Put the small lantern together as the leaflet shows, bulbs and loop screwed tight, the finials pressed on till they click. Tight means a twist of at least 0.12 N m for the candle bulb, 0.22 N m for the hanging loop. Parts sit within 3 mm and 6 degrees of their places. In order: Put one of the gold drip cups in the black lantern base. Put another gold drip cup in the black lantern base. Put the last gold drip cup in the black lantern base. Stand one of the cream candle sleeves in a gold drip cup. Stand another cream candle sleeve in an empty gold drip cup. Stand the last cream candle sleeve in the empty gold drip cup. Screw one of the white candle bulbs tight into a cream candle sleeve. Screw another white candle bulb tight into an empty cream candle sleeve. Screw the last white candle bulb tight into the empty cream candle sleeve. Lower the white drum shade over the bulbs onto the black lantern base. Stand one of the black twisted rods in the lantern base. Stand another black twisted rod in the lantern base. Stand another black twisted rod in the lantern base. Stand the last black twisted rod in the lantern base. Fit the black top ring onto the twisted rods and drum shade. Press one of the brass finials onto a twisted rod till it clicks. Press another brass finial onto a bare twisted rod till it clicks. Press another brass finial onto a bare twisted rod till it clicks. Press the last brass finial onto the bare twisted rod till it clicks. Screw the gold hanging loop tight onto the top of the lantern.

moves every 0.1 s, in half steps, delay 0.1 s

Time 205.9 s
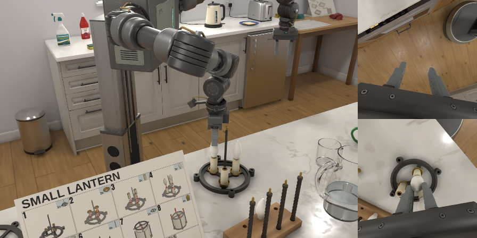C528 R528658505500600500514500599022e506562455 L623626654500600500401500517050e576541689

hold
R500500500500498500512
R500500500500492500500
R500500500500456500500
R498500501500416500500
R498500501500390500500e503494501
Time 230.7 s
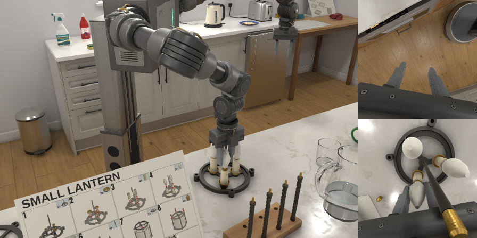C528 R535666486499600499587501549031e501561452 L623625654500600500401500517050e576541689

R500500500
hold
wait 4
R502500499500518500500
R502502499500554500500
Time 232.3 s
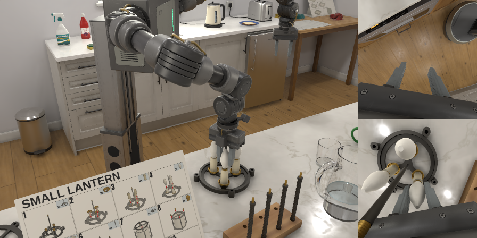C528 R536666486500600500573501432031e498565450 L623625654500600500401500517050e576541689

hold
hold
hold
R500500500500500500510
R500500500500500500508
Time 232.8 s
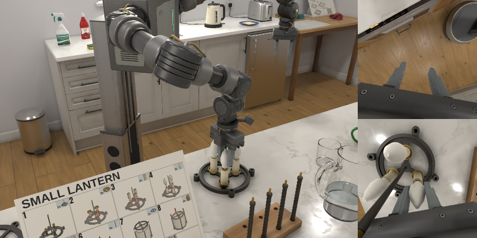C528 R536666486500600500563501423031e498566450 L623625654500600500401500517050e576541689

hold
hold
R500492500500500500497
R500476500
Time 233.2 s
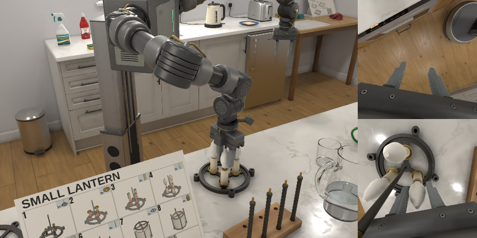C528 R536666486500600500563501423039e498566450 L623626654500600500401500517050e576541689

R500460500
R499452503
R499460503500480500500
R498478501500440500500
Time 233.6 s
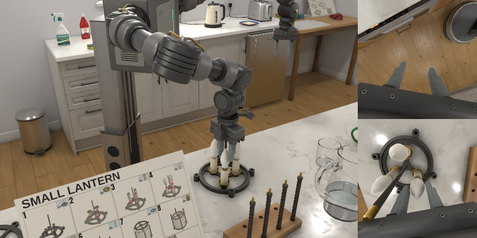C528 R536660486500600500563500423036e497563449 L623625654500600500401500517050e576541689

R499494498500404500497
R499500498501390502500e508486505
R502500499500388500500
R502498499500388500500
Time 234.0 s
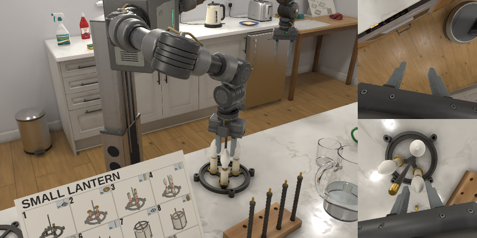C528 R535657486499600500594501466034e497560449 L623625654500600500401500517050e576541689

R500500500500386500500
R500500500500388500500
R500500500500408500483
R500500500500446500500
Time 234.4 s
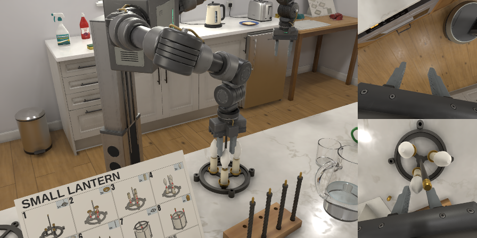C528 R536657486499600499591501541033e498558450 L623625654500600500401500517050e576541689

R501500502500502500500e503494501
R501500502500560500500e499496498
R501500502500600500492
R500500500500616500500
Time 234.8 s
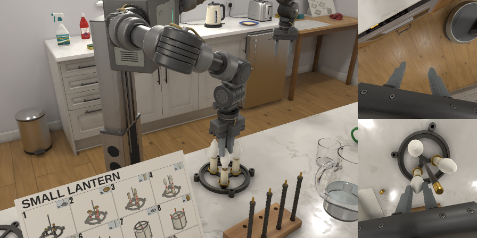C528 R536657486499600499588501547023e498558450 L623625654500600500401500517050e576541689

R501500502500618500500
R501500502500618500500
R501500502500618500500e495508498
R501500502500616500500
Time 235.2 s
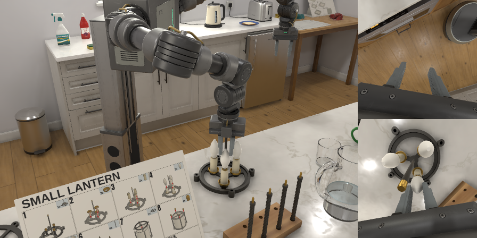C528 R536657486499600500595501470023e497560449 L623625654500600500401500517050e576541689

R501500502500616500500
R501500502500616500500e495506498 Le500498500
R501500502500618500500
R501500502500618500500
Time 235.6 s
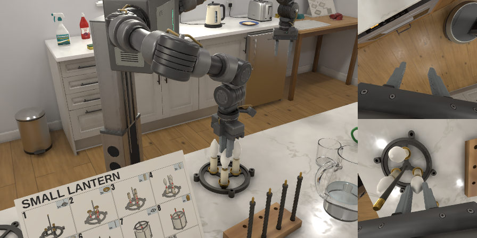C528 R536657486500600501546501411023e496562449 L623625654500600500401500517050e576541689

R501500502500616500500
R501500502500618500500e497506499 Le500500500
R501500502500618500500
R501500502500618500500
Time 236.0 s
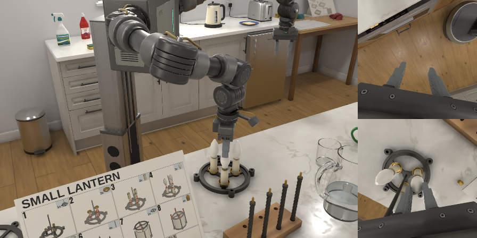C528 R536657486500600501469501405023e495563448 L623625654500600500401500517050e576541689

R501500502500618500500
R501500502500618500500e500506500
R501500502500616500500
R501500502500616500500e503498501
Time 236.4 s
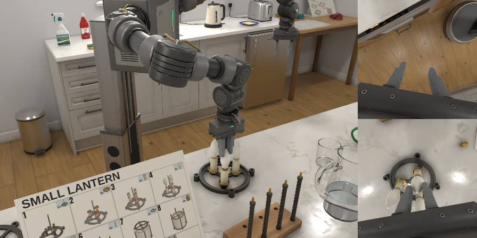C528 R536657486501600500410501457023e494565448 L623625654500600500401500517050e576541689

R501500502500616500500e508490503
R501500502500616500500
R501500502501616502500
R501500502501618502500e503504501
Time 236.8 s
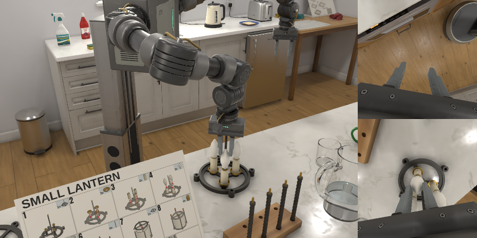C528 R536657486501600500406501534023e495564448 L623625654500600500401500517050e576541689

R501500502500616500500
R501502502500616500500e508494503
R501502502500618500500e508490503
R501502502500618500500
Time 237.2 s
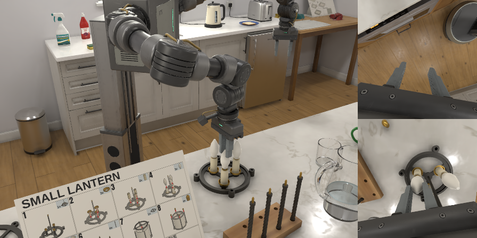C528 R536657486501600499458501591023e495565449 L623625654500600500401500517050e576541689

R500502500500618500500
R500502500500616500500e500506500
R500502500500598500500
R500502500500556500500
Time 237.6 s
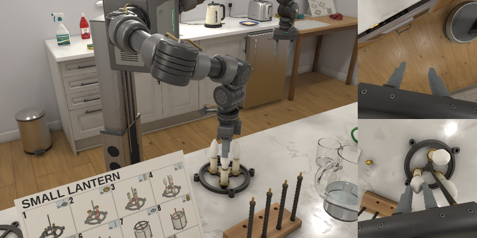C528 R536657486500600499536501593023e496564449 L623625654500600500401500517050e576541689

hold
hold
hold
R501500502500498500511
R501500502500490500500
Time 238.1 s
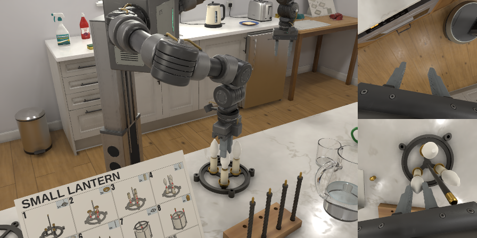C528 R536657486500600499558501582023e496565449 L623625654500600500401500517050e576541689

R501500502500454500500
R500500500500412500500
R500500500500386500500e503490501
R499498498500382500500
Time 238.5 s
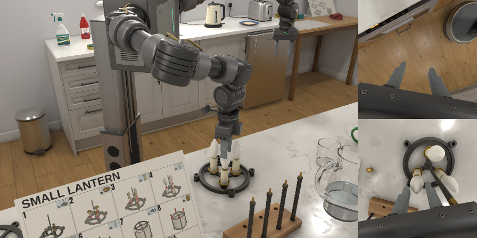C528 R536658487500600499532501595034e496565449 L623626654500600500401500517050e576541689

R500498500500380500500
R499498498500382500500
R498500501500380500500e501490497
R500500500500382500500
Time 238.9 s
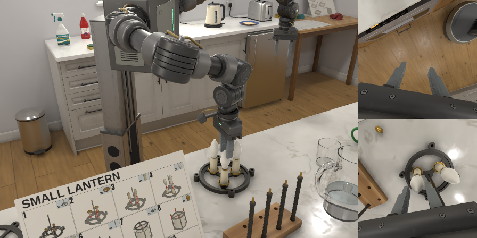C528 R536657486501600499454501589034e496563449 L623625654500600500401500517050e576541689

R501500502500382500500
R500498500500382500500e503490503
R500498500500380500500
R500498500500382500500
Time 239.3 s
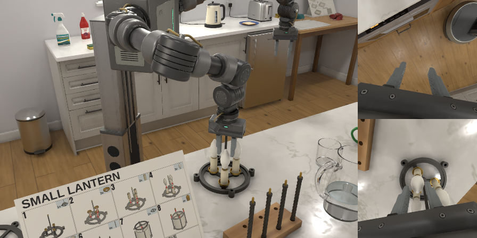C528 R536657486501600500404501528034e496561449 L623625654500600500401500517050e576541689

R498500501500380500500
R500498500500380500500e503488501
R500498500500382500500
R500498500500382500500
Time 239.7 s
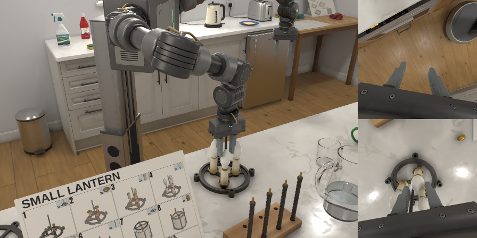C528 R536657487500600500413501450034e497560449 L623626654500600500401500517050e576541689

R498500501502382499500e503486503
R498500501502380499500
R500498500500382500500
R500500500500382500500
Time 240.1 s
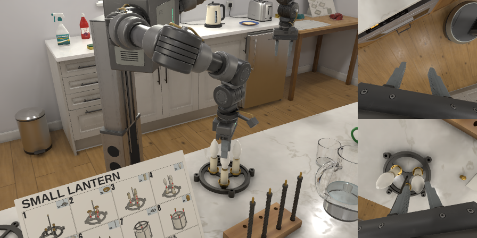C528 R536657487500600501477501403034e497557450 L623625654500600500401500517050e576541689

R500498500500380500500
R499498498500380500500
R500498500500380500500
R500500500500382500500e499502498
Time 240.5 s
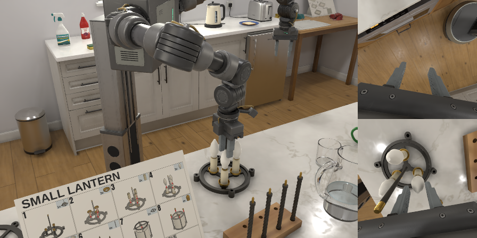C528 R536657486499600500555501416034e498556450 L623626654500600500401500517050e576541689

R500500500502382499500
R499500498502382499500
R499498498500382500500
R500498500500384500500
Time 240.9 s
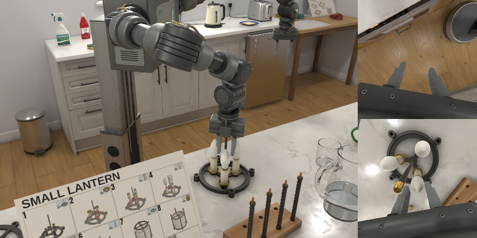C528 R536657486499600500598501480034e498556450 L623625654500600500401500517050e576541689

R501498502500406500500e506486504
R501500502500434500500
R498500501500450500500
R498500501500454500500e507484506
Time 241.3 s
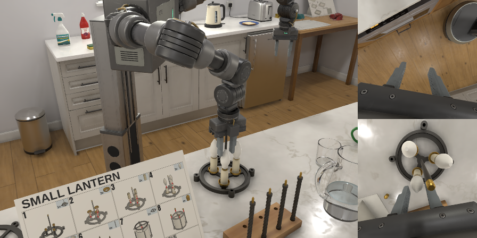C528 R536657486500600500590501544034e499554451 L623626654500600500401500517050e576541689

R498500501500456500482e523452521
R500498500500470500500
R500498500500496500500
R501500502500544500500e483532483
